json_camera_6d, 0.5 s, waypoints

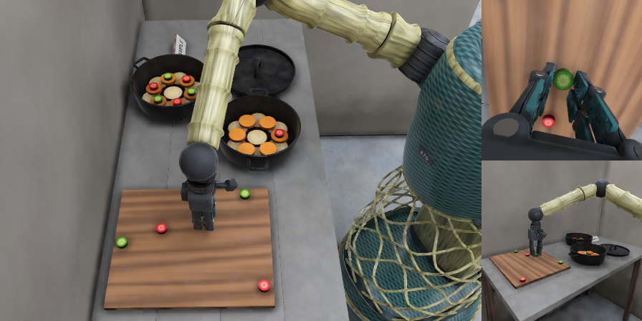R -93 148 1314, 0 63 77, -8 77 -63, 29. Base. Camera 1993, 0 -63 -78
{"arm": {"position": [-0.093, 0.148, 1.314], "rotation": [0.997, 0.061, -0.051, -0.079, 0.772, -0.630], "gripper": 0.029}, "base": [0.000, 0.000, 0.000]}

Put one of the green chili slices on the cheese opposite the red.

{"arm": {"position": [-0.053, -0.019, 1.387], "rotation": [1.000, 0.021, -0.021, -0.029, 0.775, -0.631], "gripper": 0.028}, "base": [0.000, 0.000, 0.000]}
